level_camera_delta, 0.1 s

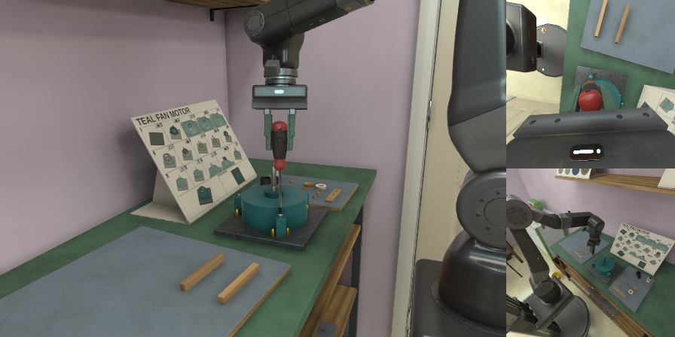R 50 179 782, -4 98 -18, -99 -1 16, 33. Base. Camera 403, -1 28 96, 100 3 0

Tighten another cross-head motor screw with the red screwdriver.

R501504500500501500490 B500500500
